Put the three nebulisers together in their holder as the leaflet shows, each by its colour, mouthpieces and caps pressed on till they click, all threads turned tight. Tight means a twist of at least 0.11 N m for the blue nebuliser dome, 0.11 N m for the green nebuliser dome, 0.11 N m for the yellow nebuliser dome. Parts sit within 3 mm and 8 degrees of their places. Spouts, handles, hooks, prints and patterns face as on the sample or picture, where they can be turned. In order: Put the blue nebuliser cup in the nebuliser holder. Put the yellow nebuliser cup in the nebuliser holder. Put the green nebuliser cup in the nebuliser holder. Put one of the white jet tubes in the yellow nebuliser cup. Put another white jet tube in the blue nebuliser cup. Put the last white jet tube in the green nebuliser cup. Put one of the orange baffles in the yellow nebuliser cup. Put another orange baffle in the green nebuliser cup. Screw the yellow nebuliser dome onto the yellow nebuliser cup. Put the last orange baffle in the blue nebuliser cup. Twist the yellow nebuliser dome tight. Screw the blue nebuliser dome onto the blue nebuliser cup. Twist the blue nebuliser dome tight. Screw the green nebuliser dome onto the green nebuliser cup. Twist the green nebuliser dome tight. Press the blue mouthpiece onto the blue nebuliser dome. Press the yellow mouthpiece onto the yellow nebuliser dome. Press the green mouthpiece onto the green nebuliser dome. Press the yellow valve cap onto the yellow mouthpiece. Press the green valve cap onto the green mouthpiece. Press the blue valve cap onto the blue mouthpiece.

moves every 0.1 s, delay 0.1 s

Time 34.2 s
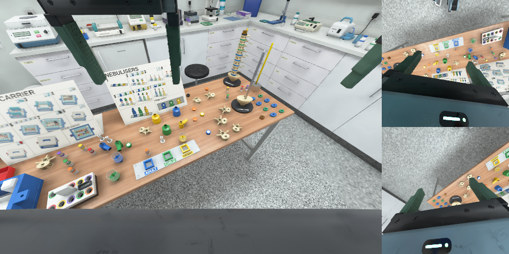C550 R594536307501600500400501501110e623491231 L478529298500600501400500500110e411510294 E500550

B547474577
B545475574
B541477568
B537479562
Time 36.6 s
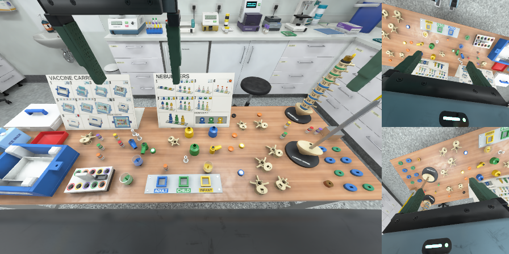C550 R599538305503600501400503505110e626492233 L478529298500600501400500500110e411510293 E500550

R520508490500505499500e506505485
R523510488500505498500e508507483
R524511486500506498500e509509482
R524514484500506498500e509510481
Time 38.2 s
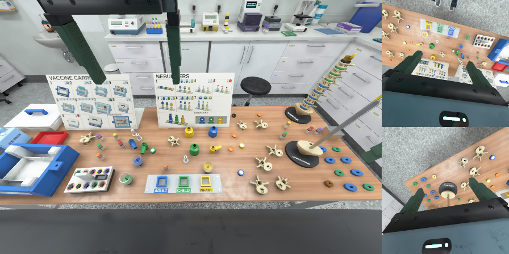C550 R622576280502600498403503523110e642522207 L478529298500600501400500500110e411510293 E500550

R487525496500495502500e506523501
R486523497500494501500e505521504
R484520498500494501500e504518506
R484518499500495501500e504517505
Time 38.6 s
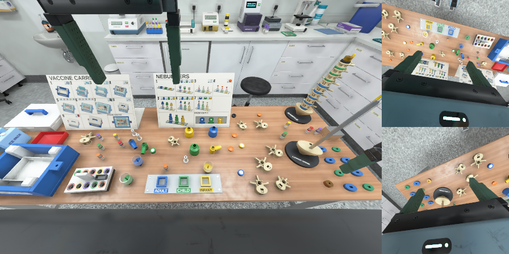C550 R616586278500600498401500514110e644531209 L478529298500600501400500500110e411510293 E500550

R484516500501494500500e503516507
R485514500501494500500e502514508
R486511500501495500500e502512506
R487509500501495500500e501509507
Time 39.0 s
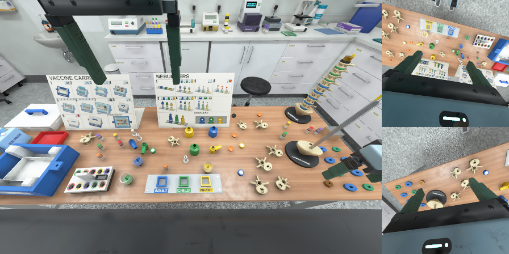C550 R608593279500600499400500505110e645537212 L478529298500600501400500500110e411510293 E500550

R489507500500495500500e502507505
R491506501500496500500e502506505
R493505501501497500500e501504503
R495503500e500502502
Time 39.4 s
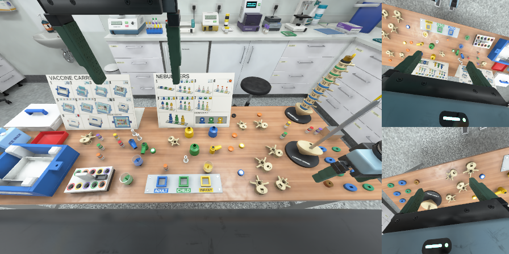C550 R605596279500600500400500500110e645540214 L478529298500600501400500500110e411510293 E500550

R497502500500499500500
hold
hold
hold
R494503505 L497508502e493499497
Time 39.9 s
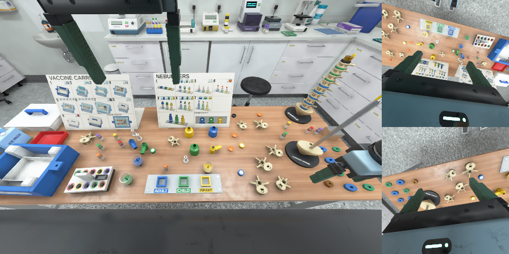C550 R604596279500600500400500499110e645540215 L478529298500600501400500500110e411510293 E500550

R486507513 L492519504500499500500e485498493
R475512526500500501500 L486533507500497500500e475500489
R465517537500500501460 L481543509500496500500e469504487
R457520540500500500460 L479548511500496500500e470512490
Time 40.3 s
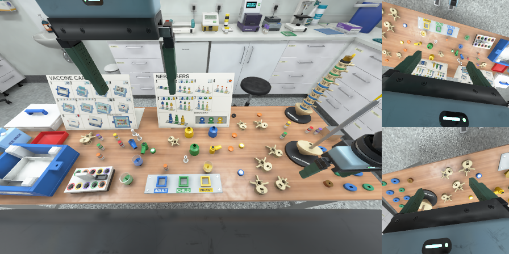C550 R596600287500600500400500499109e645546232 L473540300500600501400500497110e401510289 E500550

R451521536500500500460 L478550511500496499500
R446522527500500501469 L479551510500496499500
R441522517e472521556 L479550510500496500460
R438521509e467520553 L479550510500496500460
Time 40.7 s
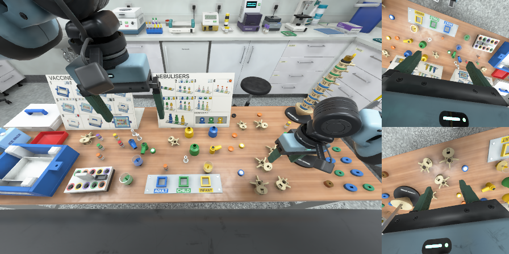C550 R571611302500600499400500499056e635556260 L463564305500600500400500491101e390522287 E500550

R437520506e462521549 L479550510500495500460
R436521504 L478551510500495500469
R437521504 L478551510500496500500
R438522504500500501500 L479551510500496500500e486523491
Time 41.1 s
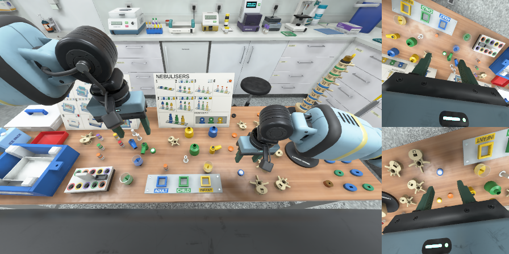C550 R544620305500600500400500499056e616566280 L454587309500600500401500484056e382535284 E500550

R440522504 L479550510500496500500
R450521503 L479550510501496500500
R464517502e468511513 L479550510501496500500
R479513501e481506507 L479551510500496500500
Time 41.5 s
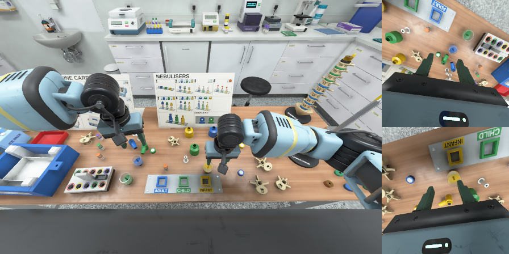C550 R524628307500600500400500499056e597574290 L446606313500600500402500479056e377544280 E500550

R491509501 L480550510500496500500
R497505500 L484544508500496500500
R499502500 L489535506
R500501500 L494522503501499500500
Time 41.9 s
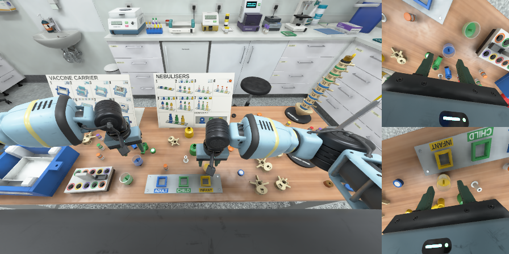C550 R520632307500600500400500499056e595575291 L438626316500600499404500473056e375553278 E500550

L498512501
L499505501
L500503500
hold
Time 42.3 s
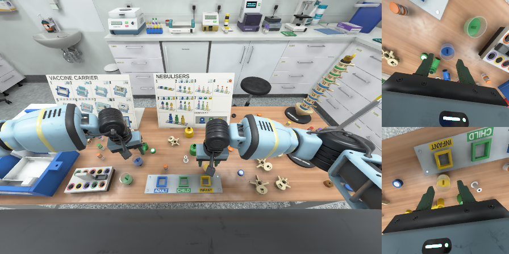C550 R520632307500600500400500499056e595575291 L437631317500600500404500473056e375554278 E500550

hold
L500500500
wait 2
L499507497
L498514495
L498518496e501504500
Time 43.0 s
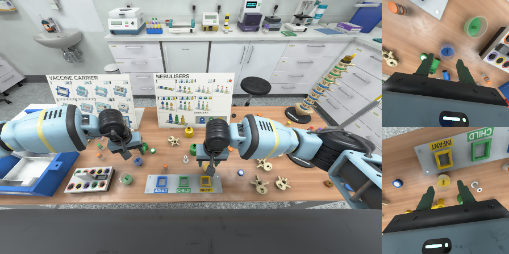C550 R520632307500600500400500499056e595575291 L436634316500600500404500473056e375556277 E500550

L499518498
L500516500
L500513500
L500508500
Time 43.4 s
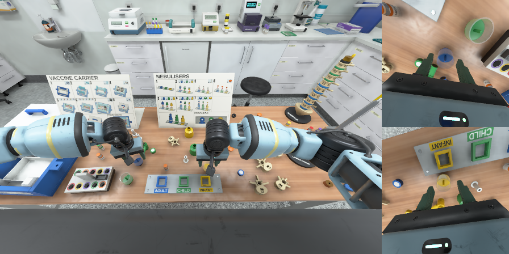C550 R520632307500600500400500499056e595575291 L436641315500600500404500473056e376558278 E500550

L500505500
L500503500
hold
hold
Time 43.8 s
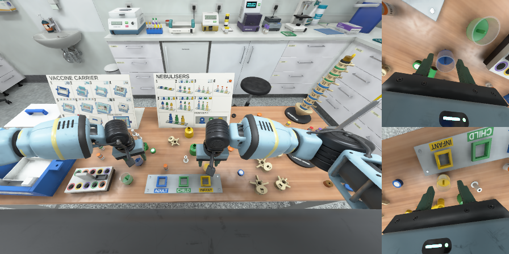C550 R520632307500600500400500499056e595575291 L436643315500600500404500473056e376559278 E500550

L500500500500500500481
hold
hold
hold
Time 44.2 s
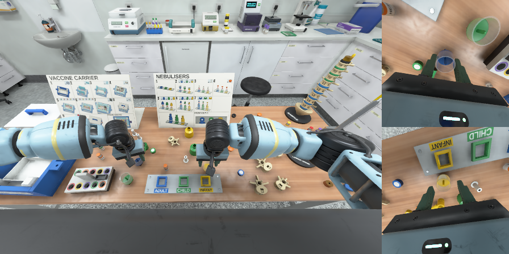C550 R520632307500600500400500499056e595575291 L436643315500600500404500473041e376559278 E500550

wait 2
L500491500
L501481499
R500500500 L506469495
L513462490500499500500
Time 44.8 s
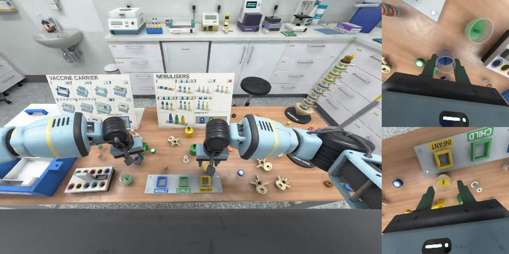C550 R520632307500600500400500499056e595575291 L438633314500600501404500473041e375556277 E500550

L526469481500496500500
L537482473499493500500
L542493469499491500500e522502521
L542499469499489500500
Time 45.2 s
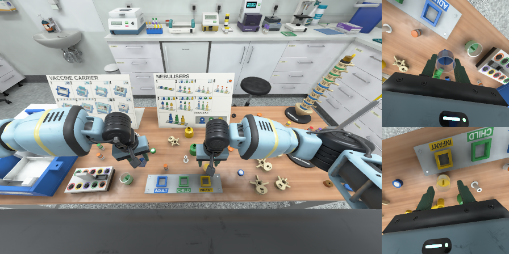C550 R520632307500600500400500499056e595575291 L451626304500600500407500464041e380554283 E500550

L539504471500489500500
L535508475500491500500
L523510483500495500500
L512508491500498500500
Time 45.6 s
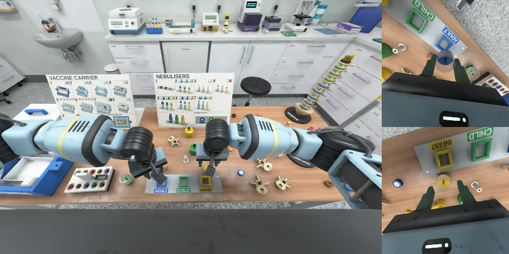C550 R520632307500600500400500499056e595575291 L466629294500600500412500452041e391559290 E500550

L505506496
L501504499
L500503500
hold
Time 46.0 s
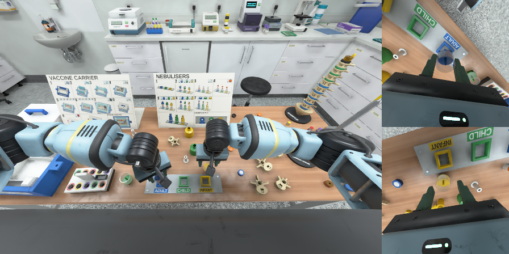C550 R520632307500600500400500499056e595575291 L467631292500600500412500452041e392561291 E500550

hold
hold
L500507501
L500513502
L500516501
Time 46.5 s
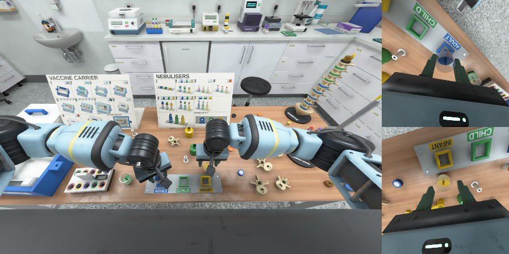C550 R520632307500600500400500499056e595575291 L467635293500600500412500452041e393562290 E500550

L500514500
L500512501
L500510500
L500508500
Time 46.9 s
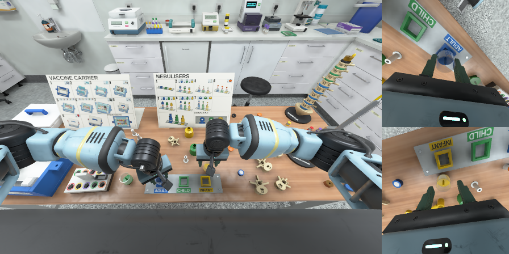C550 R520632307500600500400500499056e595575291 L467640293500600500412500452041e393565290 E500550

L500506500
L500505500
L500504500
hold
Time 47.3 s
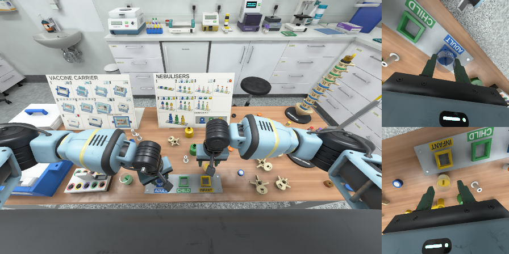C550 R520632307500600500400500499056e595575291 L467641293500600500412500452041e393566290 E500550

hold
L500500500
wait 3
R503506503 L500500500500500500512
R505512505
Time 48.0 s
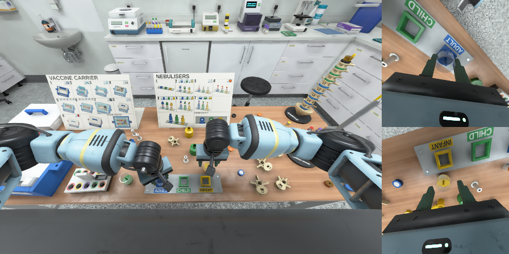C550 R521634308500600500400500499056e595576291 L467641293500600500412500452053e393566290 E500550

R504517503
R501518501
R500516500
R500511500
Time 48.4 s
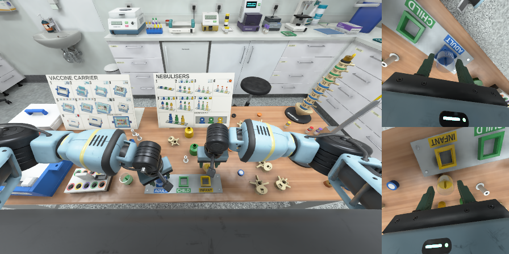C550 R522640309500600500400500499056e595579289 L467641293500600500412500452053e393566290 E500550

R500508500
R500506500
hold
hold
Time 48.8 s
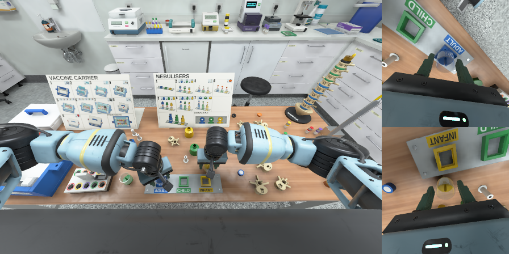C550 R522642309500600500400500499056e595580288 L467641293500600500412500452053e393566290 E500550

R500500500500500500481
hold
hold
hold
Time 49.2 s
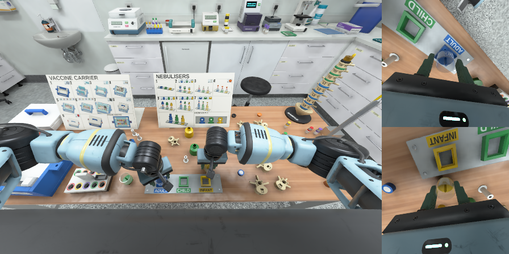C550 R522642309500600500400500499041e595580288 L467641293500600500412500452053e393566290 E500550

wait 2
R500491500 L500493500
R500482500 L499484500
R500474499 L491472500
R500471497500498500500 L480466500500498500503
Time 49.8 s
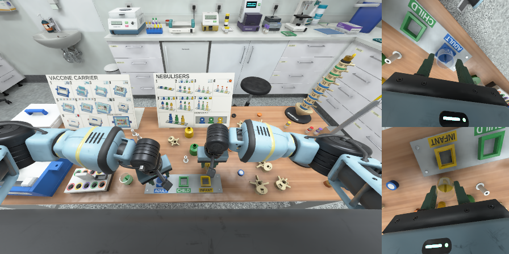C550 R522634308500600500400500499041e595577289 L464632293500600500412500452055e391563289 E500550

R499473494500490500500e502484506 L466473501500494500500
R498479490500481500500e501485506 L455486502500491500500
R496485484500471500500e499489505 L449495502500487500500
R495491479501463500500e498492504 L449501502499485500500
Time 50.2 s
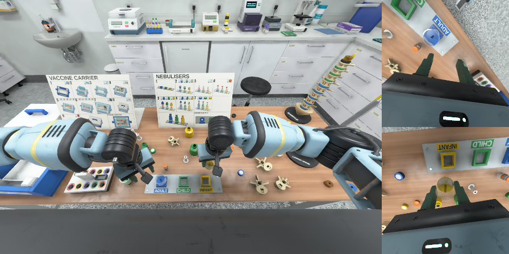C550 R521626304499600500404499472041e596571292 L448627294500600501419500441056e375556277 E500550

R494498477501463500500e496495503 L455505502499487500500
R494504478500468500500 L462508501500490500500
R496509483500478500500 L474509501500494500500
R498511489500488500500 L486508501500497501500
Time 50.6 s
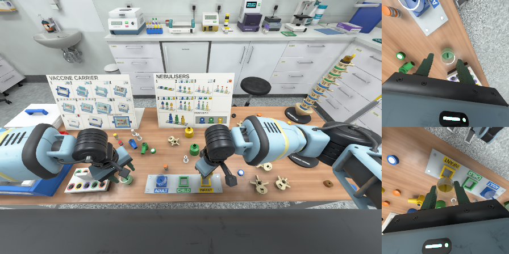C550 R518627295499600500427500432041e595571293 L431630294500600500429500429056e365554263 E500550

R499509495500495500500 L495505501
R499505498 L499504500
R500502500
R500501500 L500501500
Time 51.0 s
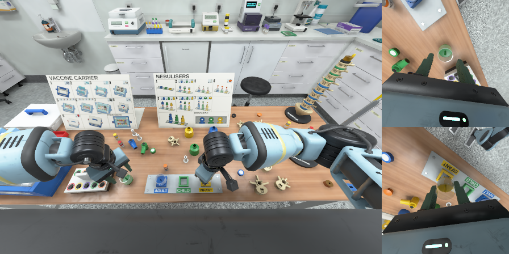C550 R518630294500600500430500428041e594572292 L430632294500600500430500428056e364555262 E500550

R500501500
hold
hold
R500507501
R501514501500501500500
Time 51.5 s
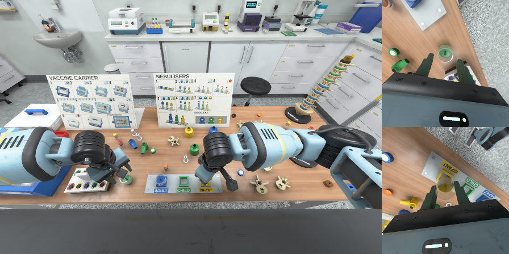C550 R518631294500600500430500428041e594573292 L430632294500600500430500428056e364555263 E500550

R501516501
R500514501
R499512500
R500510500
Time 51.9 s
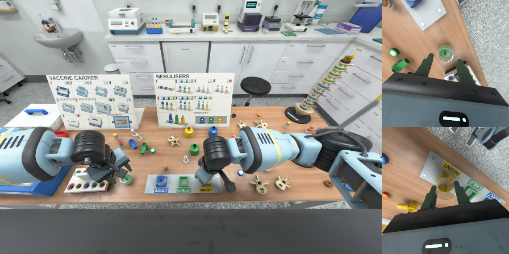C550 R518638294500600500430500429041e594576291 L430632294499600500430500428056e364555263 E500550

R500508500
R500507500
R500505499
R500504500
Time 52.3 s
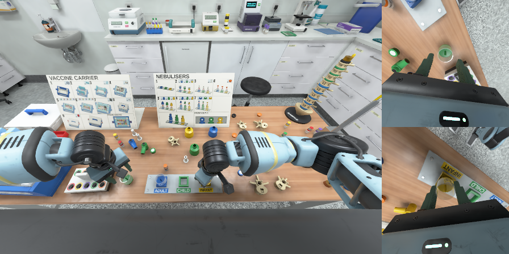C550 R518641295500600500430500429041e594578290 L430632294499600500430500428056e364555263 E500550

hold
hold
hold
R500500500500501500512 L500507500
L500515500
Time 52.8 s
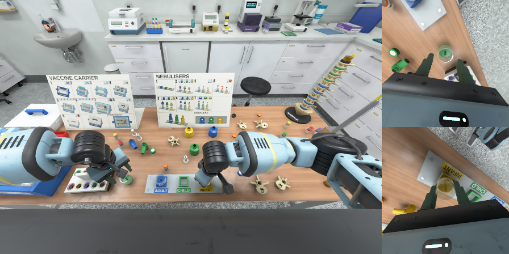C550 R518641295500600500430500429041e594578290 L430632295500600500430500428056e364555263 E500550

L500518500
L500518500
R500500500 L500515500
L500512499
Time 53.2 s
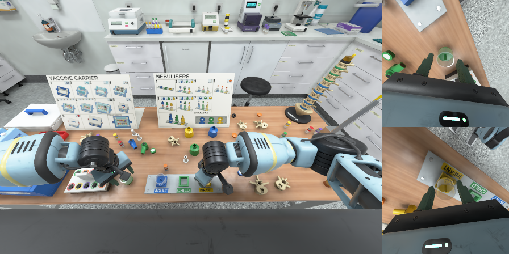C550 R518641294500600500429500430053e594578290 L430640294499600500430499428056e366559264 E500550

L500508500
L500505500
L500503500
hold
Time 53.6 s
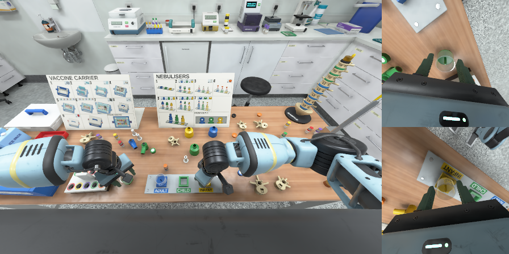C550 R518641294500600500429500430053e594578290 L430643294499600500430499428056e366560264 E500550

hold
L500500500500500499482
hold
L500500500500500500500
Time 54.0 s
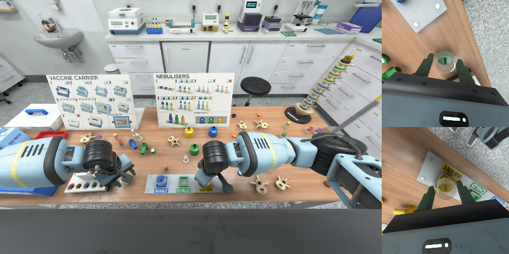C550 R518641295500600500429500430053e594578290 L430643294500600500430500428041e366560264 E500550

hold
hold
L500500500500500500496
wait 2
R500493500 L500492500
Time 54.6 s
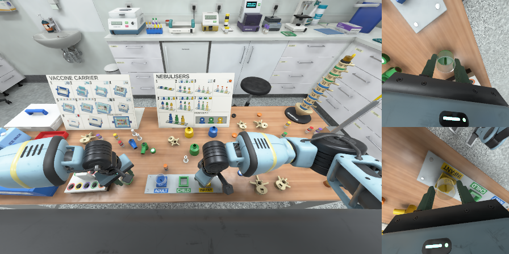C550 R518641294500600500429500430053e594578290 L430643294500600500430500429041e366560264 E500550

R500484500 L501482500e497490500
R503472503e504483506 L504467500e497484500
R507465506500503500475e507478506 L510456499
R512464514500510500500 L529461499500497500500
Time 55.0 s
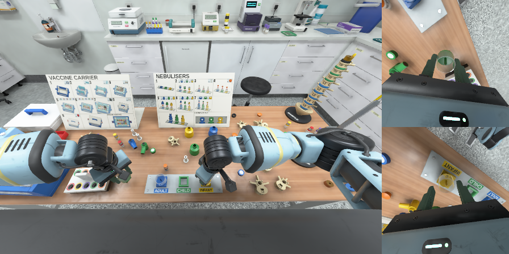C550 R520628296499600501426500432038e596572292 L433627294500600500431500428041e365554264 E500550

R518471520499517500500 L548476498499494501500
R522475526499527500500 L559488499500490501500
R525478529499535500500 L563496500500487500500e548509550
R526482530499537499500 L563500498500484499500e554510545
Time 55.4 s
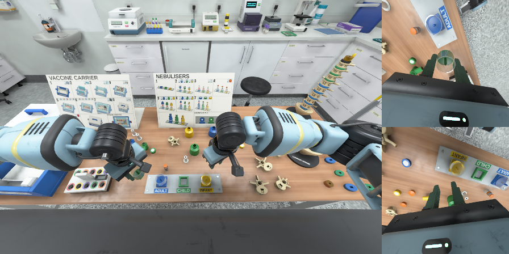C550 R528618306499600500407499463028e603566290 L455623294499600500441500419041e381556283 E500550

R525484530499536499500 L562501498500483499500e557513538
R523488528500530500500 L562504499500484500500e559514532
R520493524500522500500 L559508498500486500500e558515525
R514498517500512500500 L547511499501488499500e545514515
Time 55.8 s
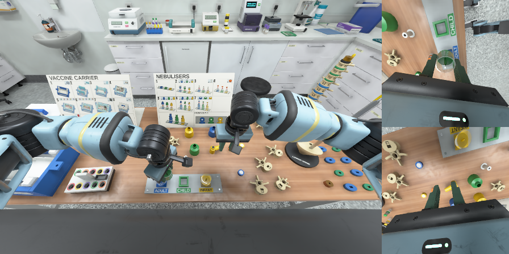C550 R538613318499600500400499507028e609563287 L482625293499600500461499408041e406562297 E500550

R508502509500505500500 L531515499500492499500
R503503504 L515513500500496499500
L505509499
R500502500 L501505500
